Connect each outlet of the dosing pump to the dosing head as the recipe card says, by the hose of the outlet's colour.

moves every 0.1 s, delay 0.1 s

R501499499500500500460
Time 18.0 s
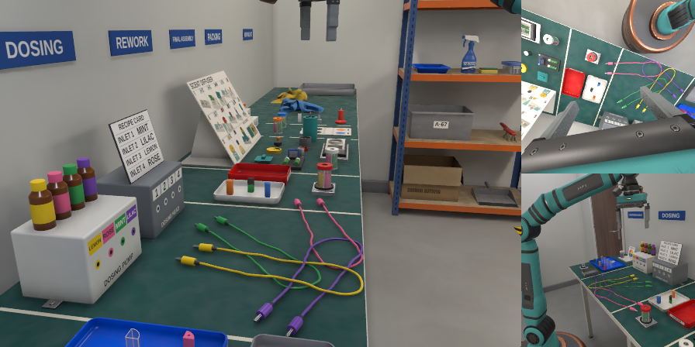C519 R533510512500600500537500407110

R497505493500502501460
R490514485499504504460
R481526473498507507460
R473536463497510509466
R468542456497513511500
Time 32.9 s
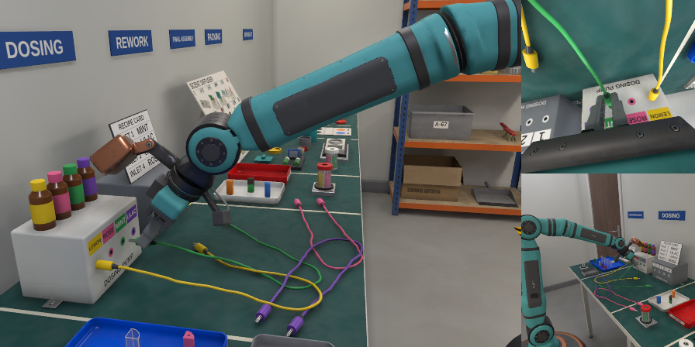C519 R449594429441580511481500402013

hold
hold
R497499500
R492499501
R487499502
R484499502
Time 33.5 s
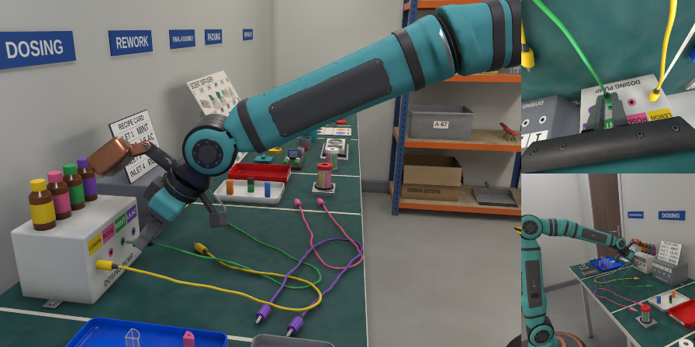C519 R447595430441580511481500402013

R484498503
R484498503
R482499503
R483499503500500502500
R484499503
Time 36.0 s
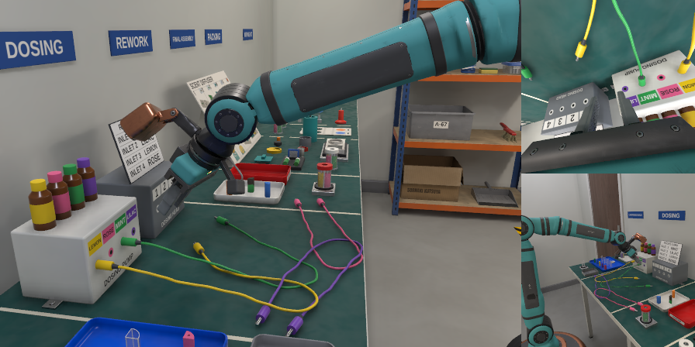C519 R461584450445580525457499410034

R549506562501523500500
R547514561501522500500
R545522559501521500500
R536530551501518500500
R524535539501513500500
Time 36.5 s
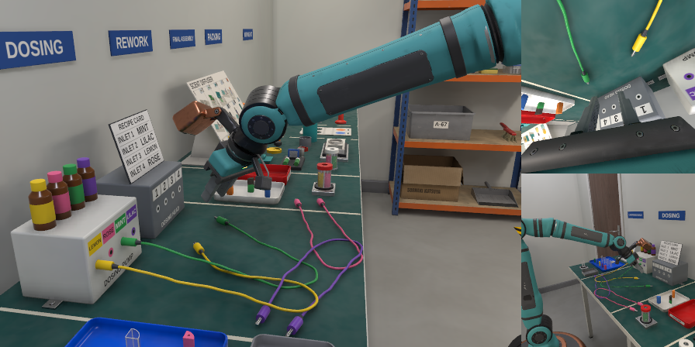C519 R477588472453580538435499424034

R512531525
R505520513500504500500
hold
hold
hold
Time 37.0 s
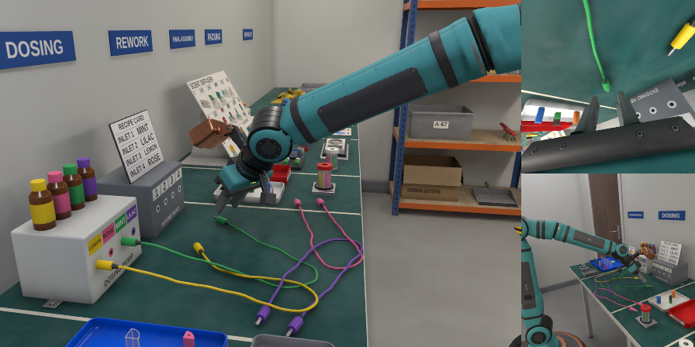C519 R481598480457580543429499430034

hold
R499505502501501499500
R498512503
R496519505500502499500
R496522506500502499500
R496520505
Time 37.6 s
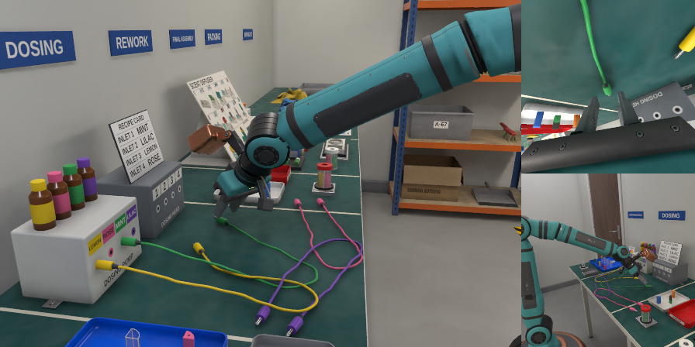C519 R480602481458580544427500431034

R498516504
R499510502
hold
hold
hold
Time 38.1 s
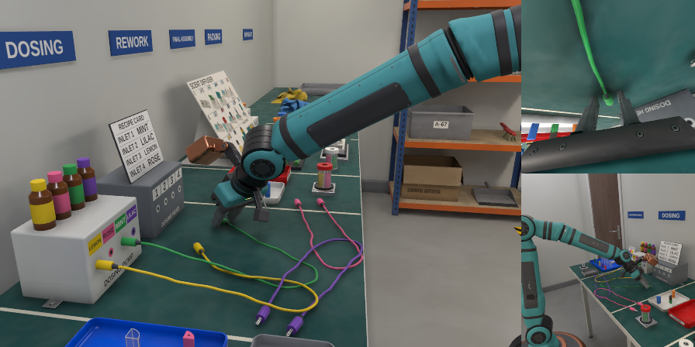C519 R479607482459580544427500432034

hold
R501498500500500500466
hold
hold
hold
hold
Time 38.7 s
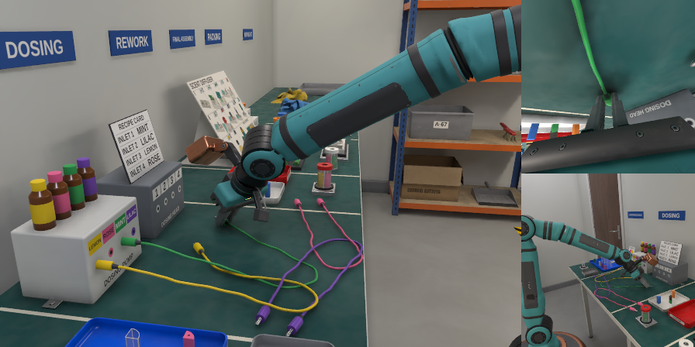C519 R479607483460580544427500432013

hold
R502492499
R502480497500499500500
R501463496500497500500
R498447495500493500500
R491442494500488500500
R482446492500482500500
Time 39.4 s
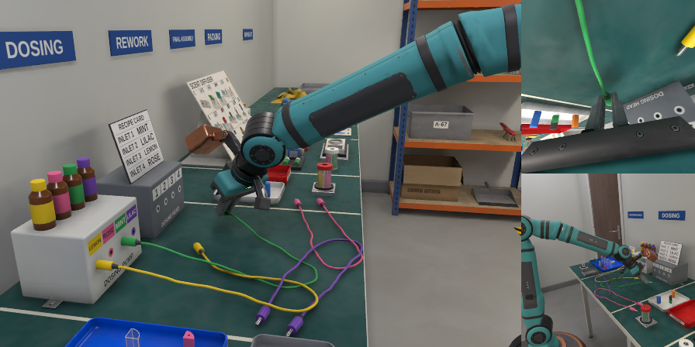C519 R479597482458580542430501429013

R473458487500478500500
R466473480500476501500
R465486474500476501500
R469497472500476501500
R474507473499476501500
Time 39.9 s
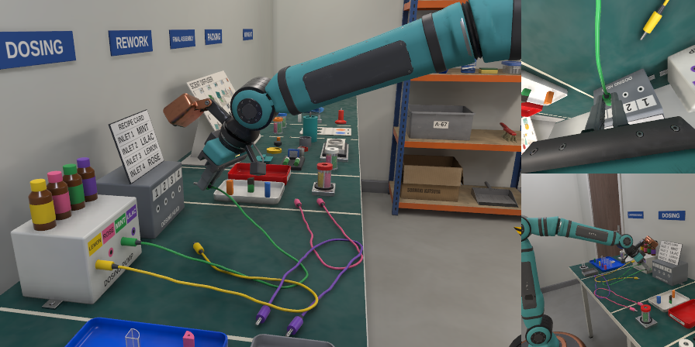C519 R469584476449580530450501413013

R477517476499476501500
R478525482499479501500
R479529490500485501500
R483525496
R490516498500496500500
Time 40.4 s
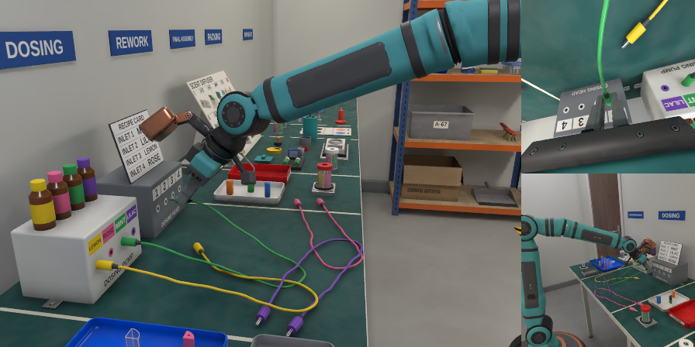C519 R458592468442580513479501402013

R496507499
hold
hold
hold
R497499501
R492498501
